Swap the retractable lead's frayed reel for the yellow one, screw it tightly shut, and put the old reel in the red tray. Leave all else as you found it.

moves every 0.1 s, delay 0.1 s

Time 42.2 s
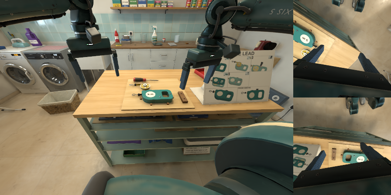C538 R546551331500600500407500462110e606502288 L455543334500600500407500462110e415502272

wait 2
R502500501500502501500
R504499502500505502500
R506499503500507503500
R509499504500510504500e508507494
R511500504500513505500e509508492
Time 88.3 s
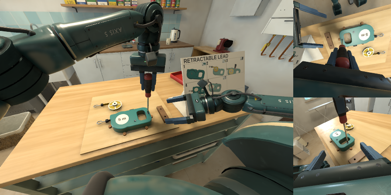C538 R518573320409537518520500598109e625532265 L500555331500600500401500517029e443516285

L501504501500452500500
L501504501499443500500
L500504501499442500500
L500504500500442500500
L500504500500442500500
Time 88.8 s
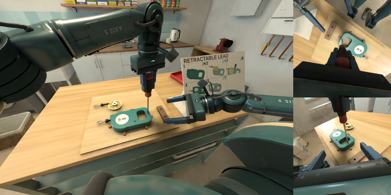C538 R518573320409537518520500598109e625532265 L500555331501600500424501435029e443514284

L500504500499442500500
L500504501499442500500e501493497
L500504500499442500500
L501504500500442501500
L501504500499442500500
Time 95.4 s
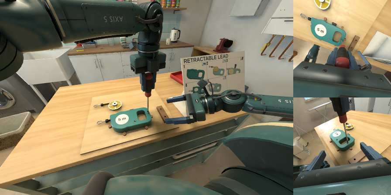C538 R518573320409537518520500598109e625532265 L499554331500600501578500562029e446503278

L501505500500444500500
L501505500500444500500e507490494
L501505500500444500500e508490493
L501505500499443500500
L500504500499448500500
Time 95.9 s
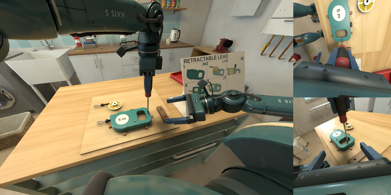C538 R518573320409537518520500598109e625532265 L499554331500600501497499600029e449499276

L500499500500471500500e501499499
L500494500500498500500
L500492500500524500500
L499494499500544500500
L498497499500552500500
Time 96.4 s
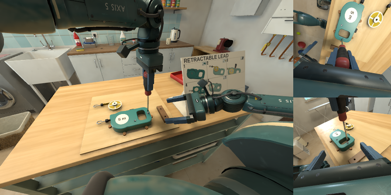C538 R518573320409537518520500598109e625532265 L499552331500600500468500595029e449498275

L497499498500553500500
L497500497500553500500
L496500497500553500500
L495500497500554500500
L495500496500554500500
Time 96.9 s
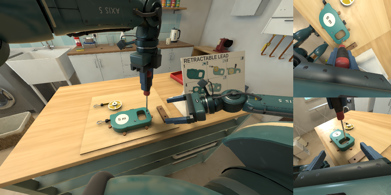C538 R518573320409537518520500598109e625532265 L497552330500600500570500572029e443502278

L495500495500553500500
L494500496500553499500e487503502
L493500495500554499500e487502501
L493500495500554500500
L494500494500554500500
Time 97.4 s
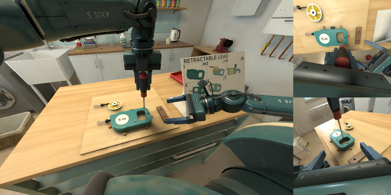C538 R518573320409537518520500598109e625532265 L495552327500600500599500489029e438504279

L493499495500553500500
L493500495500553500500
L493500495500553500500
L494500494500554500500
L493500494500554500500
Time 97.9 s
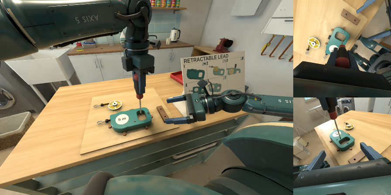C538 R518573320409537518520500598109e625532265 L491552324500600500535500406029e430509281

L493500495500554500500
L494500495500553500500
L495500495500553500500e492505500
L495499496500554500500
L495499496500554500500
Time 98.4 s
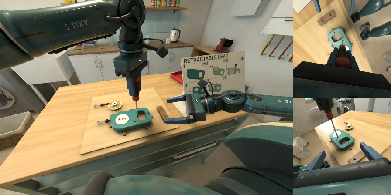C538 R518573320409537518520500598109e625532265 L488552322500600501447501415029e426512281

L495500496500554500500
L496500497500553500500e495502500
L497500498500553500500e497493497
L498500498500553500500
L499501498500550500500e499502500
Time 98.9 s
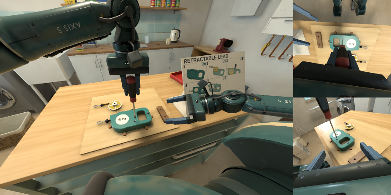C538 R518574320409537518520500598109e625532265 L485552320501600500400501510029e423514281

L500503500500532501500
L500504500
L500503500
L500502500500500499500
hold
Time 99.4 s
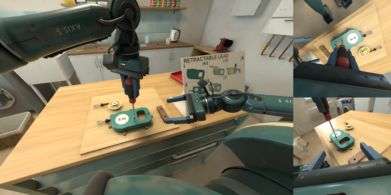C538 R518573320409537518520500598109e625532265 L485553320500600500411500546029e423515281

hold
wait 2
L500501500500500501500
L500502499
L500504499
L500505500
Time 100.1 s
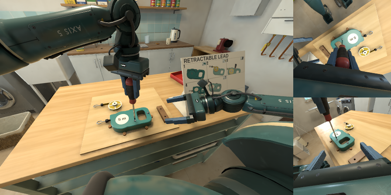C538 R518573320409537518520500598109e625532265 L485554319500600500411500546029e422515281

L500505500
L500505500
hold
hold
L500505500500477500500
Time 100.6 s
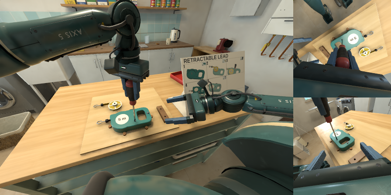C538 R518573320409537518520500598109e625532265 L485555320500600500411500546029e422516282

L500505500500455500500
L500505501500447500500
L499505501500446500500
L499504501500446500500
L499504500500446500500e501489496
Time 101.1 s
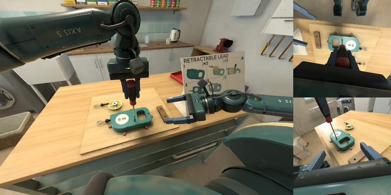C538 R518573320409537518520500598109e625532265 L485555320500600500403500475029e422513281

L499504500500446501500
L500504500500446501500
L499504500499446500500
L499504500499446500500
L499504500499446500500e503488495
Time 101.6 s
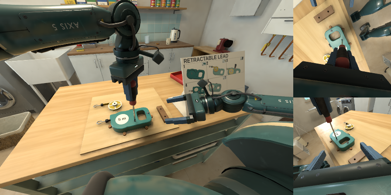C538 R518573320409537518520500598109e625532265 L485555320500600501469501405029e423507278

L500504499499446501500
L500504499500446501500
L500504499500446501500
L500504499499446500500
L500504500499446500500e507487493
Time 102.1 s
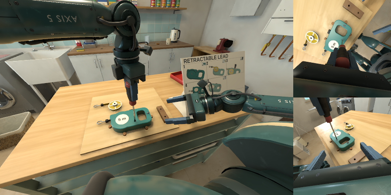C538 R518573320409537518520500598109e625532265 L485556320500600501564501423029e424501275

L500504499499446500500e509486492
L500504499499446500500
L501504499499446501500
L501504499499446501500
L500504499500446500500
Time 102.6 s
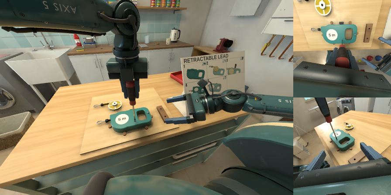C538 R518573320409537518520500598109e625532265 L485555320500600501599500513029e428494271

L500504499500446500500
L501504500499446500500e515487491
L501504500499450500500
L501504500500468500500
hold
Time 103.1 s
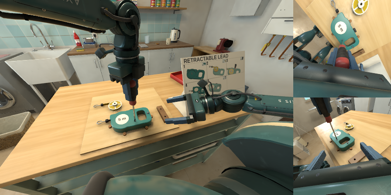C538 R518573320409537518520500598109e625532265 L485555320500600501539500592029e435486265

L500504500
hold
L500503500
L500499500499504500500
L500495500499511500500
L500494500500528500500
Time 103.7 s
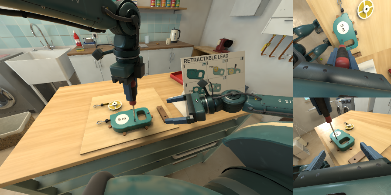C538 R518573320409537518520500598109e625532265 L485555319500600500539500592029e435486265

L500496499500546500500
L500499500500554500500
L500500501500556500500
L500500500500556500500
L500500500500555500500e491512508
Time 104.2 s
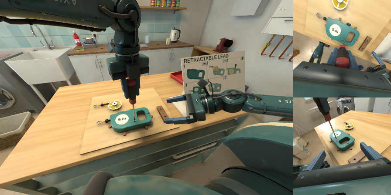C538 R518573320409537518520500598109e625532265 L485554319500600500593500537029e430492269

L500500500500555500500
L500500500500556500500
L500500500499556500500
L499500500499556500500e495512507
L500500501500556500500
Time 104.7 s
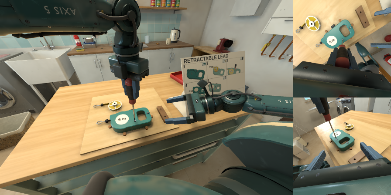C538 R518573320409537518520500598109e625532265 L485554319500600500578501438029e425499274

L500500501500556500500
L500500500500556500500
L500500500500556500500
L500500500499556500500e498510504
L501500500499556500500
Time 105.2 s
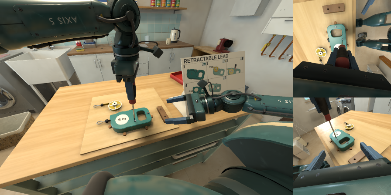C538 R518573320409537518520500598109e625532265 L485554320500600500474500403029e423507278

L501500500500556500500
L500500500500555500500
L500500500500556500500
L501500500500556500500
L500500499500556500500
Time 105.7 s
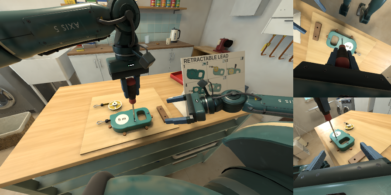C538 R518573320409537518520500598109e625532265 L485554320500600501403500475029e422514281

L500501499500552500500e499506502
L500505500500533500500
L500508500
L500506500500502501500
L500503500500500501500
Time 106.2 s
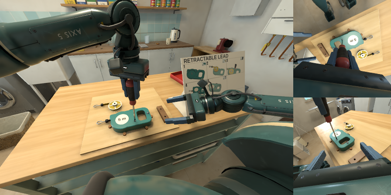C538 R518573320409537518520500598109e625532265 L485555319500600500406500534029e422516282

hold
hold
L499503501500476500500
L499504501500452500500
L499504501500443500500
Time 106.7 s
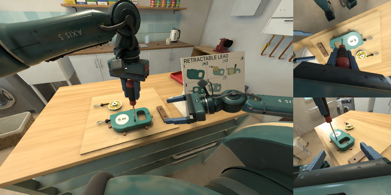C538 R518573320409537518520500598109e625532265 L485555319500600500402500522029e422516282

L499504501500442501500
L499504500500442501500e501489496
L499504500500442501500e501488495
L499504500500442501500e501489495
L499504500500442501500e502489495
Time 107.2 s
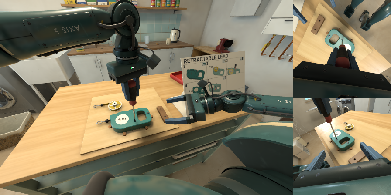C538 R518573320409537518520500598109e625532265 L485555320500600501433501425029e422510280

L499504500500441501500e502489495
L499504500499442500500e503489495
L499504500499442500500
L499504500500442501500
L500504499500442501500
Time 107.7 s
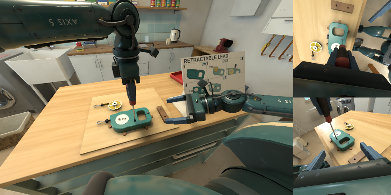C538 R518573320409537518520500598109e625532265 L485555320501600500534500406029e423504276

L500504500500442501500
L500504500499442500500e507486493
L500504500499441500500e508485492
L500504499500442501500e509486492
L500504499500442501500e510486492
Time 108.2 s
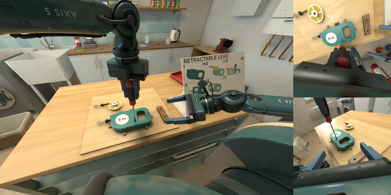C538 R518573320409537518520500598109e625532265 L485555320500600500599500484029e426497273

L500504500500442500500e511486491
L500504500500442500500
L500504500500442501500
L500504500499446501500
L500499500500470500500
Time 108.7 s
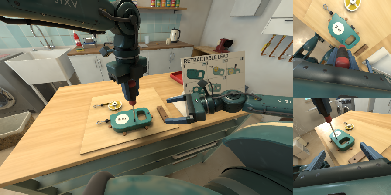C538 R518573320409537518520500598109e625532265 L485555319500600501561499579029e432489267

L500495500500498500500
L500494500500526500500
L500497500500545500500
L499500500500554500500
L499500500500556500500e491512509
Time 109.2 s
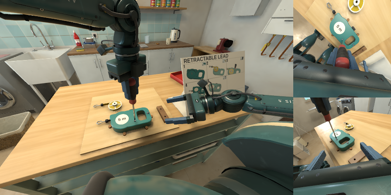C538 R518573320409537518520500598109e625532265 L485554319500600500569500572029e431490268

L500500500500555500500
L500500501500556500500
L500500501500556500500
L500500500500556500500
L500500500500556500500
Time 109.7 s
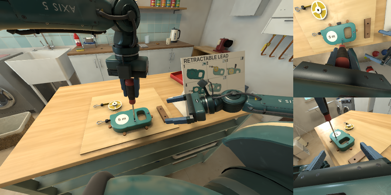C538 R518573320409537518520500598109e625532265 L485554319500600500597500475029e426497273

L500500500500556500500e496511506
L500500500499556500500
L500499500499556500500
L501500500500556500500
L501500500500555500500
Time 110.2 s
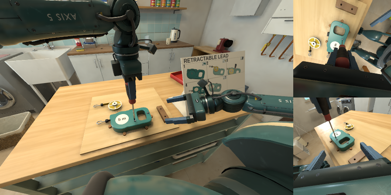C538 R518573320409537518520500598109e625532265 L485553320500600500516500401029e423506277

L500500500500556500500e498509505
L500500501500556500500
L500500500500556500500
L501500500500556500500
L500500500500556500500
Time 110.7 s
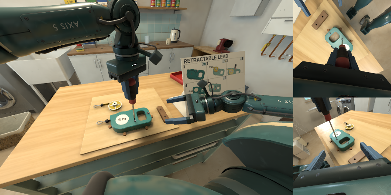C538 R518574320409537518520500598109e625532265 L485554320500600500430500429029e422511280

L500500500500556500500
L500500499499556500500
L501501499500553501500e501506502
L501505500500533501500
L500508500500512500500
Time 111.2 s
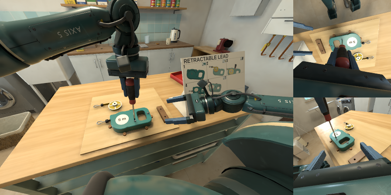C538 R518573320409537518520500598109e625532265 L485554319500600500403500524029e422516282

L500506500
L499504500
hold
hold
L500504501500476501500
L500504501500452501500
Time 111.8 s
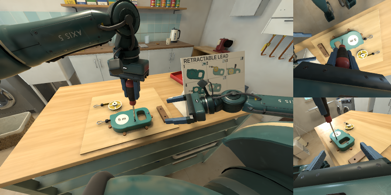C538 R518573320409537518520500598109e625532265 L485555319500600500406500535029e422517282

L499504501500443500500
L499504501500442500500
L499504500500442500500e500489496
L499504500500442501500e500488495
L499504500500442501500e501489495
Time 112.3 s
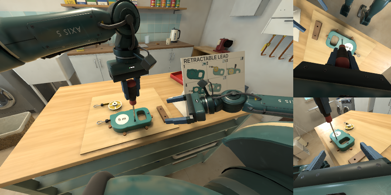C538 R518573320409537518520500598109e625532265 L485555320500600500426500433029e422511280

L499504500500442501500e501490495
L499504500500442501500e502490495
L499504500500442500500e502489495
L499504500500442500500e503488495
L499504500500442501500e504488495
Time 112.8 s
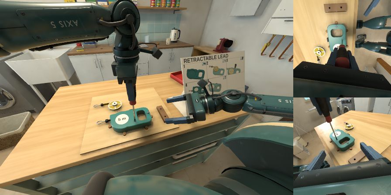C538 R518573320409537518520500598109e625532265 L485555320500600501513501401029e423506278

L500504500499442501500e505488494
L500504500500442500500e505487494
L500504500500442500500e506487493
L500504500500442501500
L500504500500442501500
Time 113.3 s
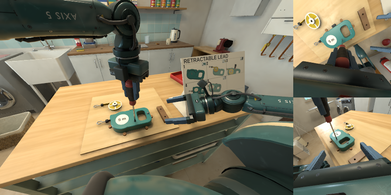C538 R518573320409537518520500598109e625532265 L485555320500600501593500464029e425499274

L500504500500442500500
L500504500500442500500
L500504500500442500500
L500504500500442501500e513484490
L500503500500446501500e515485490
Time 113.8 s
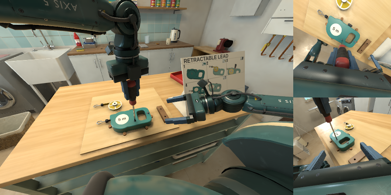C538 R518573320409537518520500598109e625532265 L485555320500600500577500564029e429492270

L500499500500469501500
L500495500500498500500
L500494500500526500500
L500497500500545500500
L499500500500554500500
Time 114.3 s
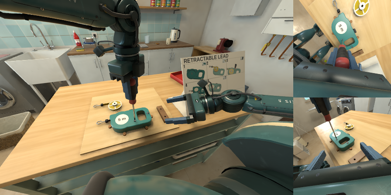C538 R518573320409537518520500598109e625532265 L485554319500600500554500584029e432489267

L499500500500556500500
L500500500500556500500
L500500500499556500500e494512508
L500500501499555500500
L500499501500556500500
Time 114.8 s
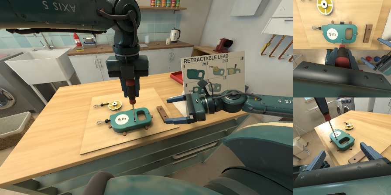C538 R518573320409537518520500598109e625532265 L485554319500600500600500496029e427497272

L500500500500556500500
L500500500500556500500
L500500500500555500500
L500500500499555500500
L500500500499556500500e498510505
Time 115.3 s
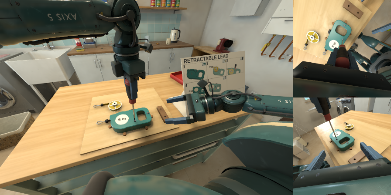C538 R518573320409537518520500598109e625532265 L485554319499600501537501407029e423506277

L500500500500556500500
L501500500500556500500
L500500500500556500500
L500500500499556500500
L500500500499556500500
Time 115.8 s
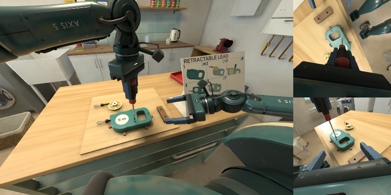C538 R518574320409537518520500598109e625532265 L485554320500600501437500422029e422512280

L501500500500556500500e500508503
L501500500500556500500
L500500500500556500500
L500501500500552500500
L500505500500533500500
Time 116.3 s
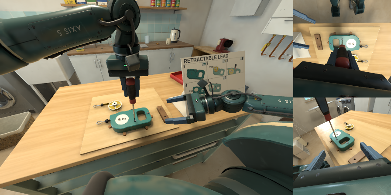C538 R518573320409537518520500598109e625532265 L485554320500600500400500506029e423516282

L500508499
L500506500
hold
hold
L500504500500476500500
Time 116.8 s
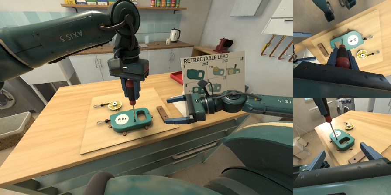C538 R518573320409537518520500598109e625532265 L485555320500600500406500534029e422518282

L500504501500452500500
L500504501500444500500e500489496
L500504501500443501500
L499504500500442500500
L499504500500442500500
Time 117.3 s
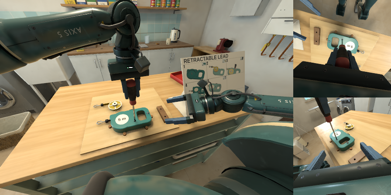C538 R518573320409537518520500598109e625532265 L485555320500600500408500460029e422514281

L499504500500441500500
L500504500500442501500
L500504500500442501500
L500504500500442500500
L499504500500442500500e502487494
